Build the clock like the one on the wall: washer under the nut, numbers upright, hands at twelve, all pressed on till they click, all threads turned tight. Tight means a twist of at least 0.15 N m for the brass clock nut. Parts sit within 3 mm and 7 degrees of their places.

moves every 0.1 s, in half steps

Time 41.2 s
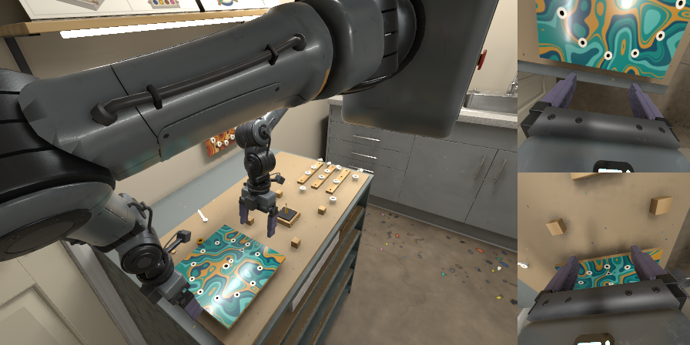C531 R492636399490598486580500440094e534541468 L449637341511598514580500440094e464513286

hold
hold
R500518500 L502516501
R498534499 L502534504
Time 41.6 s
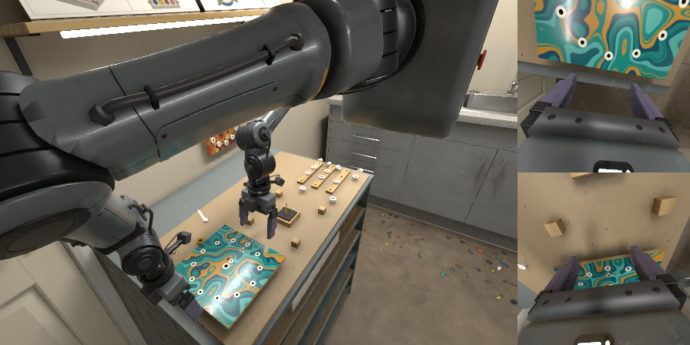C531 R492639399490598486580500440094e534542468 L449639341511598514580500440094e463514286

R500540497 L505540504
R498536496 L502536504
R497526495 L503526505
R494516492 L506516508
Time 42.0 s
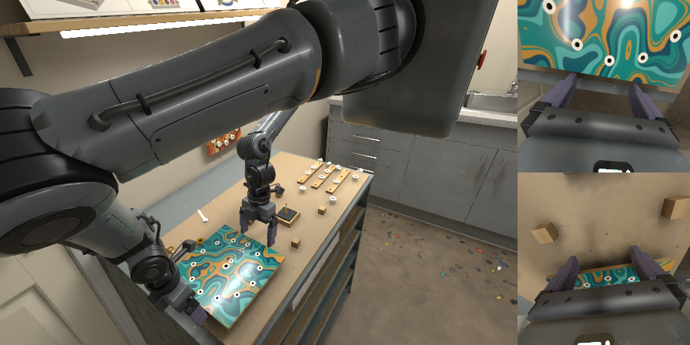C531 R492646398490598486580500440094e535545465 L450646343511598514580499440094e460517291

R494506492 L506506508
R494502492 L505502507
R494500492 L505500507
R495496493 L505496507
